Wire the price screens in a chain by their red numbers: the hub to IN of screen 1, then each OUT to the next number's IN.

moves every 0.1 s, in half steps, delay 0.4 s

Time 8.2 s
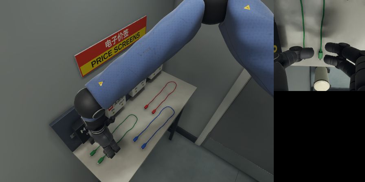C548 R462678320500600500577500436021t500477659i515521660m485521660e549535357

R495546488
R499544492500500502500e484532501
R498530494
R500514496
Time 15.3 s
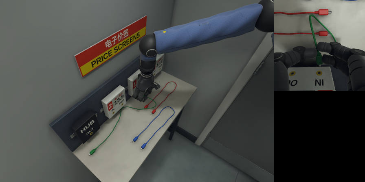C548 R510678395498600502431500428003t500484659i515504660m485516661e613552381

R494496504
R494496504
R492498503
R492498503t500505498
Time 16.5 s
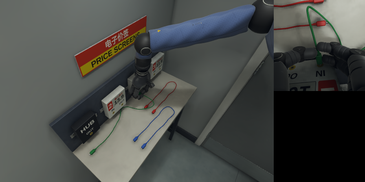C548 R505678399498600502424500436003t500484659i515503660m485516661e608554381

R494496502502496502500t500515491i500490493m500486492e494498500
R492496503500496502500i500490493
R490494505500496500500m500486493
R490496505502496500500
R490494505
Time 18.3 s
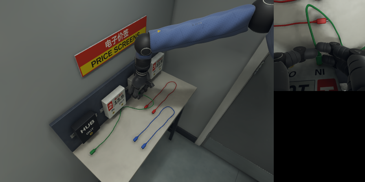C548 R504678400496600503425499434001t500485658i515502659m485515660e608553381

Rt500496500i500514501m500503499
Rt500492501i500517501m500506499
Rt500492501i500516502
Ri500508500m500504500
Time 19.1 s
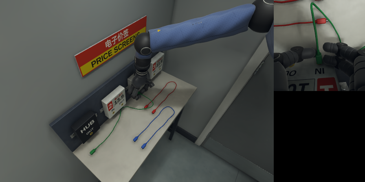C548 R504677400496600503425499433015t500480659i515516660m485519660e608553381

R518478475
R521466460
R515460441500498500500e520480496
R500458420500494500500e506476495
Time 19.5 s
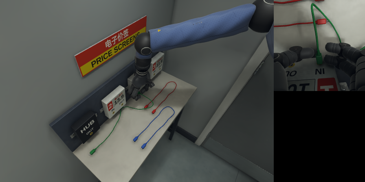C548 R504677399497600503425500433022t500477659i515521660m485521660e608553381

R478464404502494500500e482480495
R454474402502494500500e456486494
R438484405502492500500e434488493
R429492410502492502500e424494492
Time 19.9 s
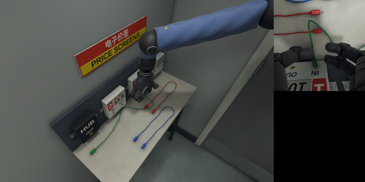C548 R508670390496600504426499432021t500477659i515521660m485521660e614549380

R425496416502492502500e419496489
R422500419502492502500e413500487
R418502421502492502500e409500483
R416504423502492502500e409504481
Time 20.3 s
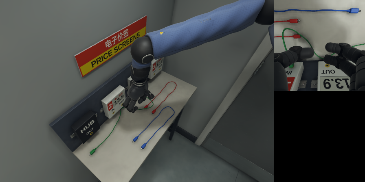C548 R497666369495600506430501429021t500477659i515521660m485521660e605545379

R416506423502492502500e408508476
R416508425502492504500e408510472
R416512427504492504500e410512471
R415516429504494504500e408516467
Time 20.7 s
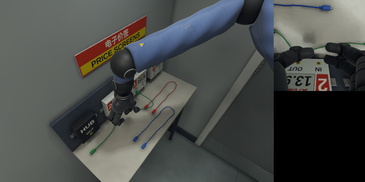C548 R480667353493600507434501425021t500477659i515521660m485521660e586543375

R415520433502494504500e411520465
R415524437502492504500e413524463
R424526446504492504500
R437526457504492504500
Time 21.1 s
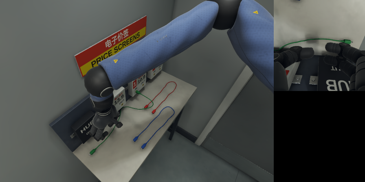C548 R464669339492599509438502421021t500477659i515521660m485521660e565544369

R454520470502492504500
R469516481502492504500
R481508488504494504500
hold
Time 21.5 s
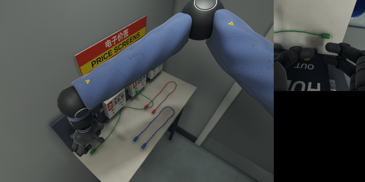C548 R444675325489599510443502418021t500477659i515521660m485521660e546548360

hold
R500498498500500500500
R500498498
R500504496
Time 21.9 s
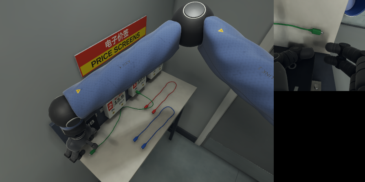C548 R438679321487598511447502415021t500477659i515521660m485521660e539551357

R498514494
R497526494500498500500e486518495
R497538494
R498546494500498500500
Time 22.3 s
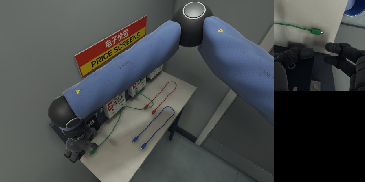C548 R438679321486598511447502415021t500477659i515521660m485521660e538551356

R498548494
R498538496
R500522496500500500500
R506508495500488498500
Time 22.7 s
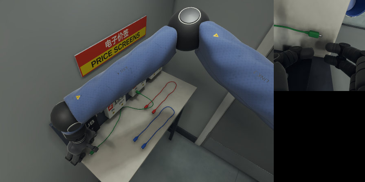C548 R437686320487599511448502415021t500477659i515521660m485521660e537554356

R517500485502466494500e498486496
R524498482503452490500
R526498480503448490500
R526500480501448490500
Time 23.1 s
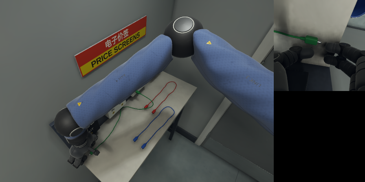C548 R437693320487599510449502414021t500477659i515521660m485521660e535560356

R527500484501448490500
R525498486501448490500e497480492
R525498484501448490500e497478492
R525498484499448492500e498482494
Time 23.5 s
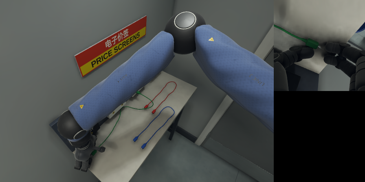C548 R442694316490599508482506402021t500477659i515521660m485521660e535556355

R525500486499448492500
R525500488499448492500
R525500488498446494500
R523500492498448494500
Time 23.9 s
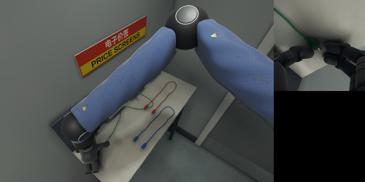C548 R447694314494600505517506402021t500477659i515521660m485521660e535552354

R514498497496448494500e497484492
R510498505496460494500
R511498513498480498500
R513498515
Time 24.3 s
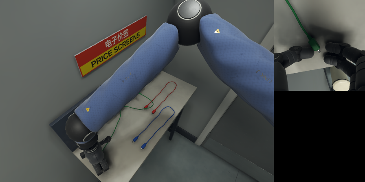C548 R453695312498600502558503419021t500477659i515521660m485521660e535548353

R513498517
R509500511
R504502504
R502504498m500501500
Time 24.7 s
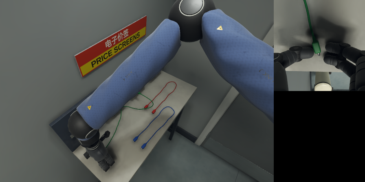C548 R456695313500600500576500435021t500477659i515521660m485521660e536544352

hold
Ri500500501
hold
hold
